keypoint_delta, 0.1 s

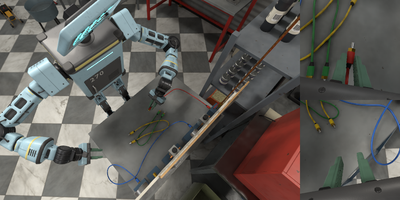R -327 972 120, 65 75 11, 16 1 -99, 29. L -22 1015 435, -43 80 -42, -72 -2 69, 15. Base. Camera 1096, -3 90 44, 100 3 0

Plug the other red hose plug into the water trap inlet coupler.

R500500500 L509476504526500473509500498 B500500500
